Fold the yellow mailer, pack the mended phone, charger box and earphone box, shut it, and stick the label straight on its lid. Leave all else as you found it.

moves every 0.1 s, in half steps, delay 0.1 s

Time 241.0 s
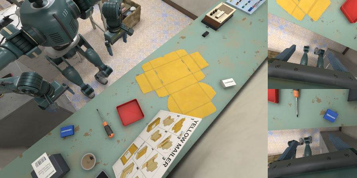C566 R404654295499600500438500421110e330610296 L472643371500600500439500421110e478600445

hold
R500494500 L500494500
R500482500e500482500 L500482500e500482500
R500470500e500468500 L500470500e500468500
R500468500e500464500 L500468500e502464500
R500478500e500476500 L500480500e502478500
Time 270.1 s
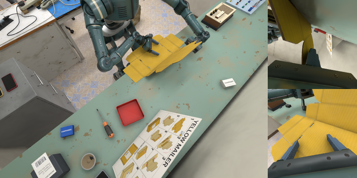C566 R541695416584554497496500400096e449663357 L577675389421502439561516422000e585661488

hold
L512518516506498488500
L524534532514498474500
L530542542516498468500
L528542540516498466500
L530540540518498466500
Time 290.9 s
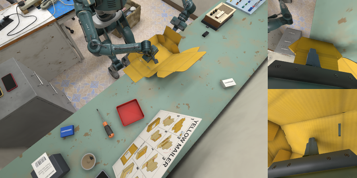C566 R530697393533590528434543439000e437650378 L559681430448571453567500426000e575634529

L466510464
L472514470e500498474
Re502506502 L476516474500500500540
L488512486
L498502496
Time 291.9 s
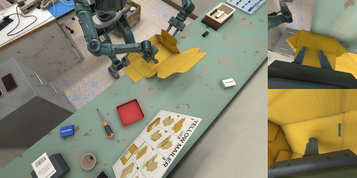C566 R530697393533590528434543439000e437649378 L556675425450574455567500426049e575631524

L522442500524500476540
L522442498524500472540
L520446496524500472539
L516466494526500472500
L508488492526500472500e486456448
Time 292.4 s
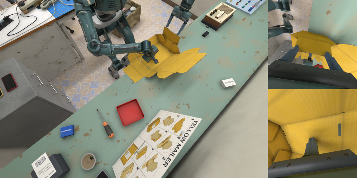C566 R530697393533590528434543439000e437649378 L561660426470591473567500426094e574617516

L498516488526500472500e482462444
L490538486526500472500
L488550484526500472500
L488548484522500476500
L494532490514500484500
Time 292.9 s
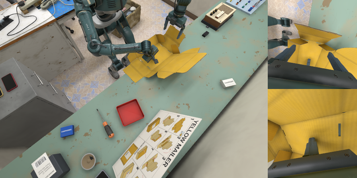C566 R530697393533590528434543439000e437649378 L559666423495600496567500426110e569609501

L500514496
hold
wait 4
L504504498
hold
hold
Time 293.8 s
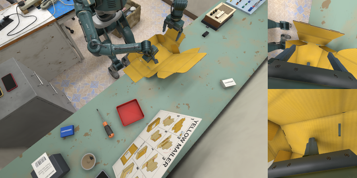C566 R530697393533590528434543439000e437649378 L559669422500600500567500426110e567608496

hold
L514516482506500506500
L524528466512502510500
L526532458514502512500
L524530462512502510500
L516528478506500506500
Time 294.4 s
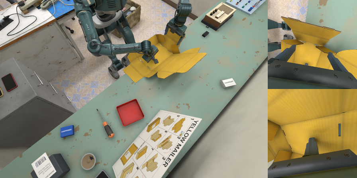C566 R530697393533590528434543439000e437649378 L563673417494600507566509426110e564613487

L506524492502500502500
L494516506498504500500
L482516514500508500500
L476516522502512502500
L472516526506514504500
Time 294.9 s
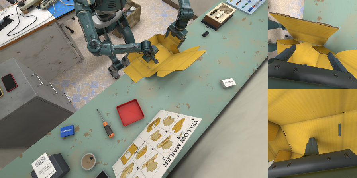C566 R530697393533590528434543439000e437649378 L563676415493599508564510424110e563615485

L470518526508514506500
L472520524510512506500
L478522522506508502500
L484522520498504498500
L490520512494500496500
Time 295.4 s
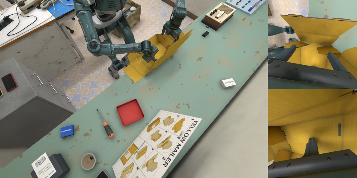C566 R530697393533590528434543439000e437649378 L555677421493599510555512417110e565615489

L494522504492498496500
L498524498494496498500
L504526494498494498500
L504526490498494498500
L506526490496494498494
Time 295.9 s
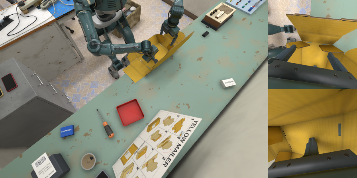C566 R530697393533590528434543439000e437649378 L554677422495600507557509418110e566614491

L506528492496494498500
L506528492498494498491
L506528494498494498500
R498530504 L506528494496494496494
R498516504 L506528494496492496500
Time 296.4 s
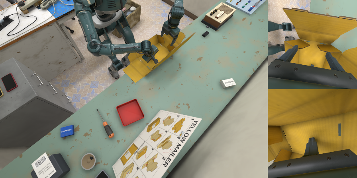C566 R530697393533590528434543439000e437649378 L554677419496600505561507421096e566614490

R494498500502500504500 L504528496496492496494
R474486484504500500500 L504528498496492496500
R448478462506500496500 L502526500496492496500
R434476442508502492500 L502528502
R428480436510500490500 L502528504
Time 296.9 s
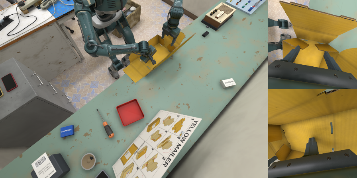C566 R525694390534589530434545440000e431649376 L555678417499600500566501425082e566614491

R424482434510500490500e414490488 L502530504
R426484432510500490500
R444494424510500490500
R464506414510500490500 L500532506
R484516406510502490500
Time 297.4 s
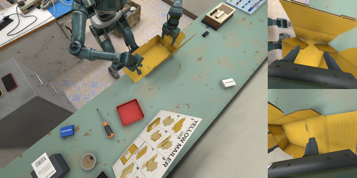C566 R506689371542582537439557445000e411647373 L555678417500600499566500425082e566614491

R498522408510502490500
R504518442
hold
hold
hold
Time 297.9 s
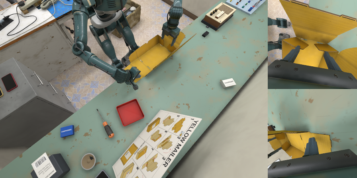C566 R503692354548577542442564449000e416649374 L555678417500600499566499425082e566614491

hold
hold
R504504498
R504506496
hold
hold
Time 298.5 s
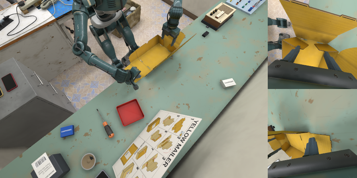C566 R504692354548577542442564449000e416649374 L555678417500600499566499425082e566614491

R528504478502500500500
R552506456
R564506462
R562504492
R554502516
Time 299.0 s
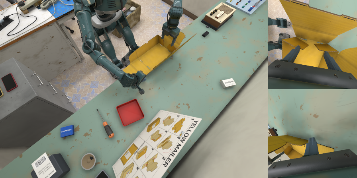C566 R514692347548576543442564450000e432647376 L555678417500600499566499425082e566614491

R532498528
R508494532
R486490532496502500500e438506484
R476488534494504500500
R476486540494504500500
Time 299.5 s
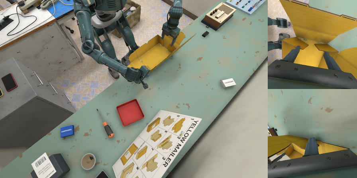C566 R517690355549578540442563449000e430647375 L555678417500600499566499425082e566614491

R484486548492504500500
R498486558490506500500
R510488562490506500500
R526492560488506500500
R540496552484508500500
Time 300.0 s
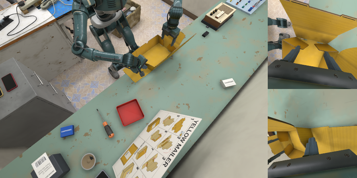C566 R515687370551581530439558446000e416648374 L555678417500600499566499425082e566614491

R552502542476510502500
R560506530472512502500
R562510514470512500500
R558512502470512498500
R548514492472512496500e534492504
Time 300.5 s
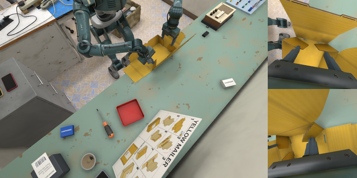C566 R529688378552585505433544440000e424647374 L555678417500600499566499425082e566614491

R534512490476510494500e524496504
R516508492486506496500
R500500502
R480492512
R464486524
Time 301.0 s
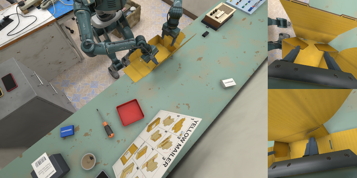C566 R534688378555583489431538439000e430646375 L555678417500600499566499425082e566614491

R456482532
R456472530
R458454520
R454438508502500500500
R444438496506498500500
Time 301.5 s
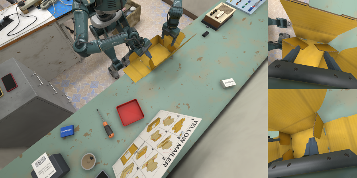C566 R522679385555583489431538439000e420644373 L555678417500600499566499425082e566614491

R430454490508496498500e422470494
R412476488512496498500
R400492488516496496500
R396500488518494496500
R402510494518494496500
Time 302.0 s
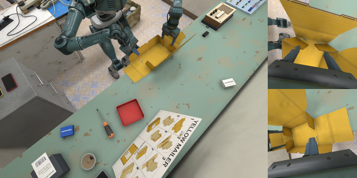C566 R499670383558581499434547441000e397637373 L555678417500600499566499425082e566614491

R412528514516494496500
R426546532516494496500
R442558544518494496500
R466568548518494496500
R506578542516494496500
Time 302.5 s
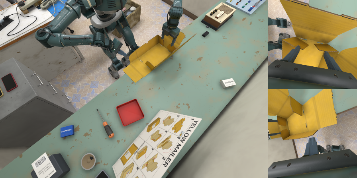C566 R478680390561577515439559446000e371634383 L555678417500600499566499425082e566614491

R530570530514494496500
R524540514
R508512502
hold
R502502498
hold
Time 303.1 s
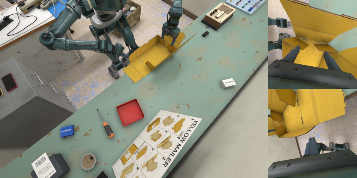C566 R481691396563574523443564449000e373638383 L555678417500600499566499425082e566614491

hold
R502500498
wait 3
R518502484
R532504468502500502500
R538500462502500504500e538508480
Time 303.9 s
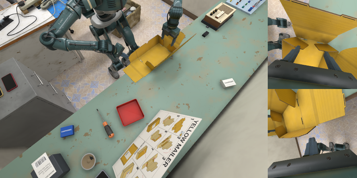C566 R482691394563575523443564449000e374639382 L555678417500600499566499425082e566614491

R536494464502498504500
R538490466502496506500
R544488470502496508500
R556486480502494510500
R564486490502494512500
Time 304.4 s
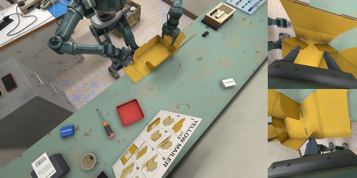C566 R492689385558577526441562449000e386642377 L555678417500600499566499425082e566614491

R568488506500494514500
R566494522500492516500
R556500538502490522500
R544506550502490526500
R530510558502488528500
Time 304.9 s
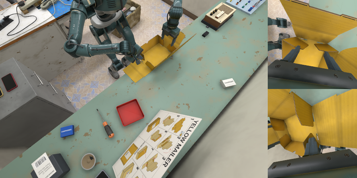C566 R508686389544584531436554444000e410644372 L555678417500600499566499425082e566614491

R518514558502490528500
R506512548502492524500
R500510534502494520500
R500506516502496510500
R504502500502498504500
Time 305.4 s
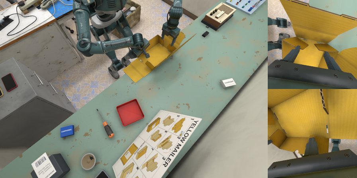C566 R512689402521591535431539439000e427643373 L555678417500600499566499425082e566614491

R514494476
R526484456
R528478448e522476500
R524468448e520474500
R512446450e512470498
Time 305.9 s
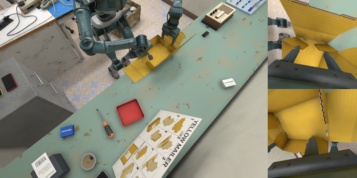C566 R516685395519592536430538439000e431640374 L555678417500600499566499425082e566614491

R494430454
R464442456504506496500
R436472454510512494500
R416494454514516492500
R410504456514518492500
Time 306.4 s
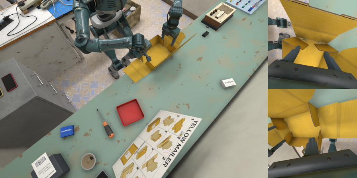C566 R510672383523590538429542443000e424635372 L555678417500600499566499425082e566614491

R408514456514518492500e388508504
R410522456514518492500
R418538456514518490500
R426552456516518490500
R428562456516518492500
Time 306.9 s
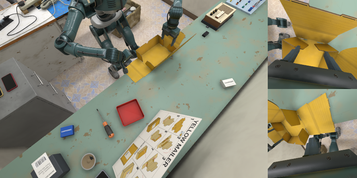C566 R486676371538582544425555462000e395638373 L555678417500600499566499425082e566614491

R430566456514518492500
R430566458514518492500
R434562460514516492500
R460540474508510496500
R488516490
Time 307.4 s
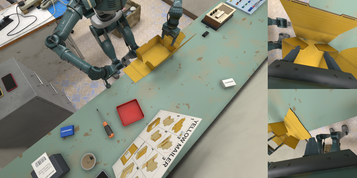C566 R466692360552571547426565483000e380641380 L555678417500600499566499425082e566614491

hold
hold
hold
R502500500
R502500502
hold
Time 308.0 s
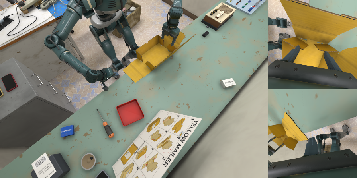C566 R464694359553571547426565485000e379641380 L555678417500600499566499425082e566614491

hold
hold
R518526514
R534548528500502500500
R540558534e518520496
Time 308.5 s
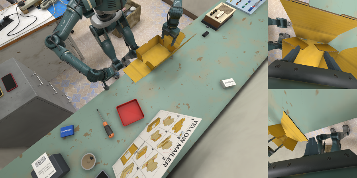C566 R467697362553571547426565485000e379642380 L555678417500600499566499425082e566614491

R540550532e518516496
R538536530
R532516526500502500500
R524490518
R518466514
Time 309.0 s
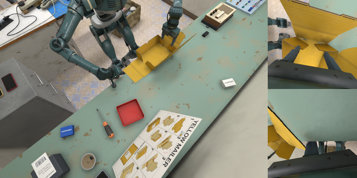C566 R476706370554571546426566486000e383646379 L555678417500600499566499425082e566614491

R514452510
R516450506
R526456494
R538464482
R546474470
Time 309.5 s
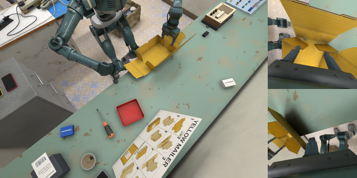C566 R481694371554571546426565486000e384644378 L555678417500600499566499425082e566614491

R550476466
R546472478
R542464496500498500500e534488488
R540458512496494500500
R538456522488490498520
